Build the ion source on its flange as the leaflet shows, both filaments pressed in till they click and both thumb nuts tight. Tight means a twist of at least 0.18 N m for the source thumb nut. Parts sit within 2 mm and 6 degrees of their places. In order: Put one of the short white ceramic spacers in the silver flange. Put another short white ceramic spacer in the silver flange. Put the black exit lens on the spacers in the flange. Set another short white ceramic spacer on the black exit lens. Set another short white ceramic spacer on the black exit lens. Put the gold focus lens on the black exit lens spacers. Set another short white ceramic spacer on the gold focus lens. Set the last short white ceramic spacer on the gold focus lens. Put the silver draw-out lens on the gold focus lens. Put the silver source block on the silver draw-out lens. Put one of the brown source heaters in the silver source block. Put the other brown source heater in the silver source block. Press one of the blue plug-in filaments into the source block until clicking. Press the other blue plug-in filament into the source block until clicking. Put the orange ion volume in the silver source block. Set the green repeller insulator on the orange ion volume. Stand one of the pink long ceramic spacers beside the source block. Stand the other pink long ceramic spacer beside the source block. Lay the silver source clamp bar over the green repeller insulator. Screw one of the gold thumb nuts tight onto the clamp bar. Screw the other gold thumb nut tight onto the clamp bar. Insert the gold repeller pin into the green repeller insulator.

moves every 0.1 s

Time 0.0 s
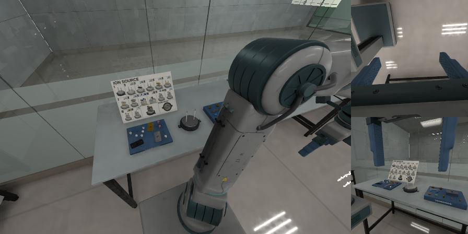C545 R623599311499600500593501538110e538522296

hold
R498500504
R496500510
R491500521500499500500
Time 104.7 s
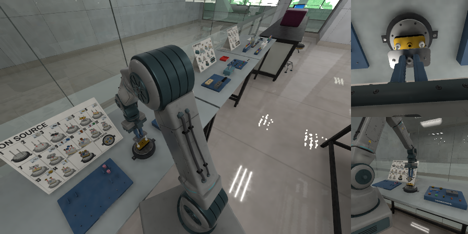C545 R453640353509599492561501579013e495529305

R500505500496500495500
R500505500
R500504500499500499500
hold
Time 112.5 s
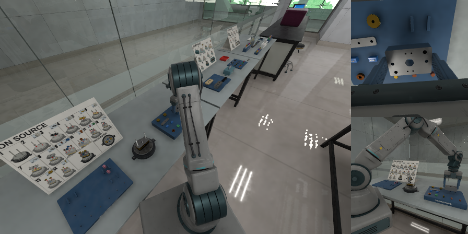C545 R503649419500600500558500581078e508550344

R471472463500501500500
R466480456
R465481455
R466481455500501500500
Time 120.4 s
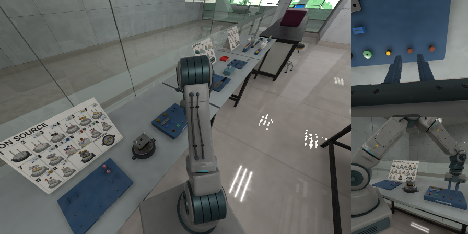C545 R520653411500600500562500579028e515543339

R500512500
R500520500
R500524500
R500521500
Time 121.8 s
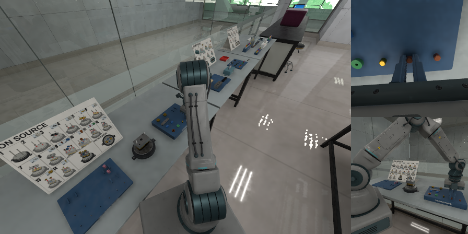C545 R521664411500600500562500579011e515548344

R500493500
R500487500e496495494
R500481500
R499477499
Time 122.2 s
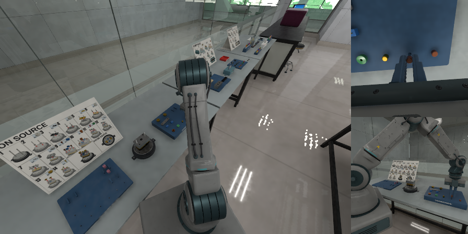C545 R520658411500600500562500579011e514546342

R497469498
R493464494
R480469483
R467478472
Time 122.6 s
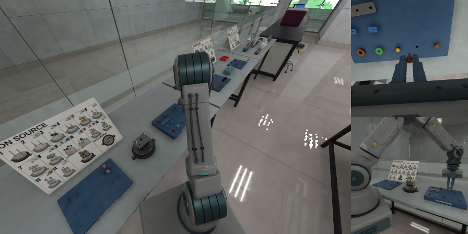C545 R515645406500600500562500579011e513540334

R459484467
R458486466
R458487466
R458487465
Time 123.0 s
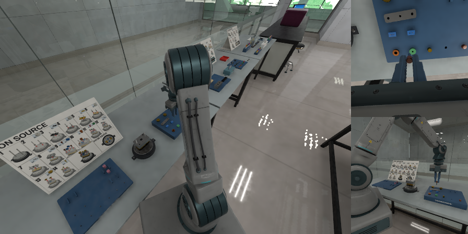C545 R497639392500600500562500579011e508532321

R458487465
R458487466
R458486466
R458487465
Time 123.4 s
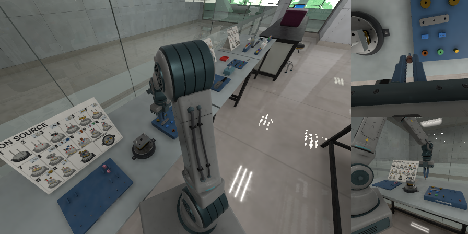C545 R480633377500600500562500579011e506527309

R459488464
R460490463
R463492460
R465496457
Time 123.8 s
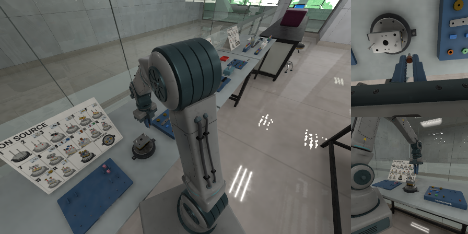C545 R464629360500600500562500579011e505524299

R467499455
R470504458
R480517470
R490528485
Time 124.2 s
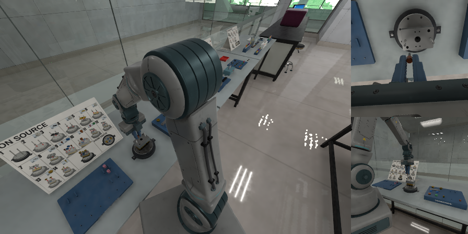C545 R453634345501600500562499579011e504523295

R497528496
R499519499
R500510499
R500504500
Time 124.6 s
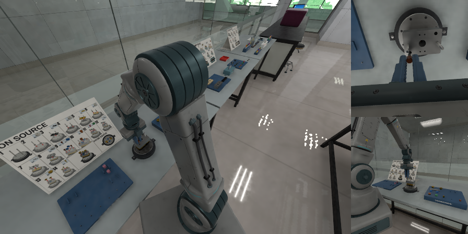C545 R453641345500600500562500579011e500525297

hold
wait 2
R500502501
R500504501
R500506501
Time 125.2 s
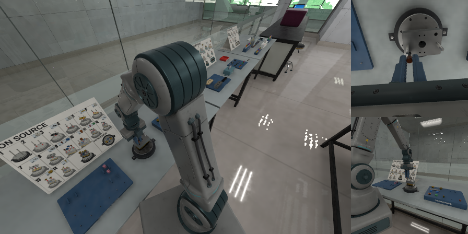C545 R453642345500600500562500579011e499525298

R501506501
R501506500
R500506500
R500505500
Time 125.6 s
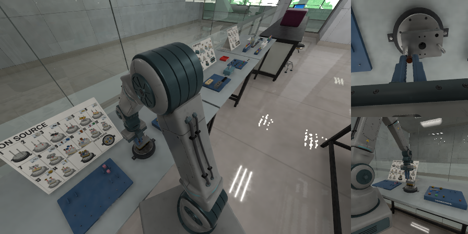C545 R453645345500600500562500579011e498526299

R500505500
R500505500
R500506500
R500506500
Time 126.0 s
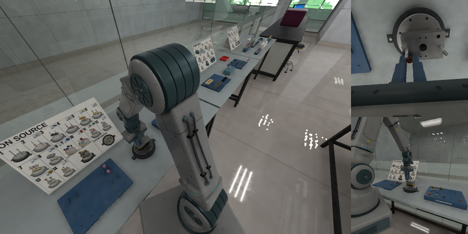C545 R453647345500600500562500579011e497526300

R500505500
hold
hold
hold
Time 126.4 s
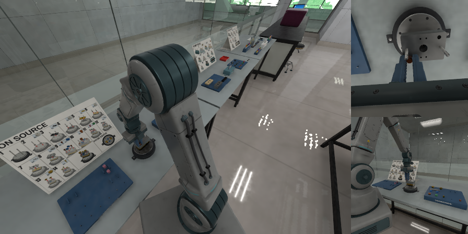C545 R453648345500600500562500579011e496527301

R500501501
R500500501500499501515
R499500501500500501506
R500500500500500500500
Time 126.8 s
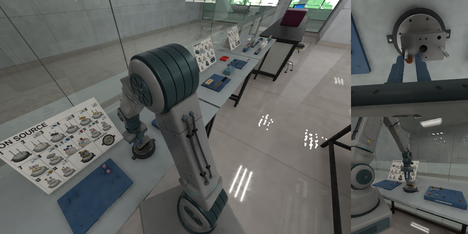C545 R453648345500600500562500579017e497526301

hold
R500498500
R500493500
R500485501
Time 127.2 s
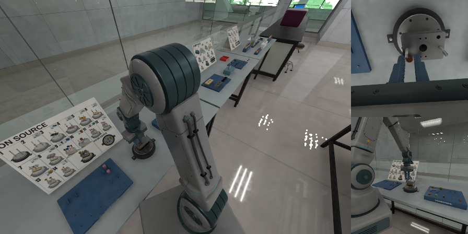C545 R453646345500600500561500579017e497526300

R502471503
R506462508
R517469522
R527483538
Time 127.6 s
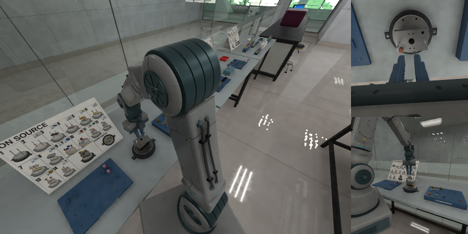C545 R457633352500600500561500579017e504523296

R533495547
R536501547500500500511
R538504544e498506520
R540506542
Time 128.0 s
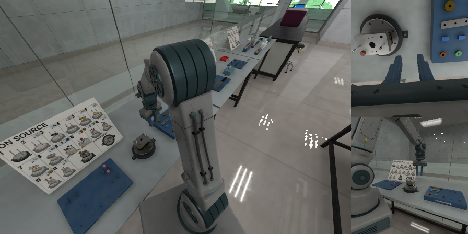C545 R472633371499600500561501579028e504525304

R542507540
R544508538
R544509537
R543510537500500499500
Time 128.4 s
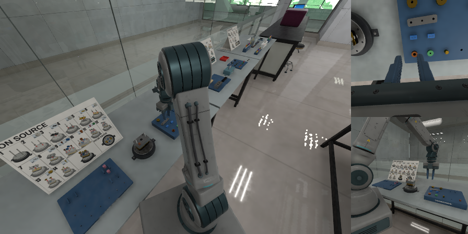C545 R490637387499600500561501579028e506529314

R544510538
R544509538
R544509538
R543509537
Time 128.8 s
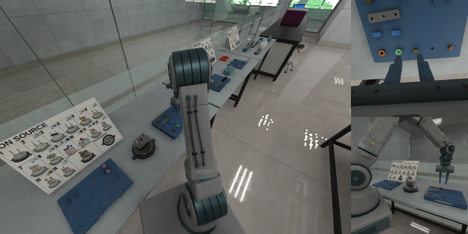C545 R508641403500600499561501579028e510535327

R543509538
R543510537
R538516532
R530521525
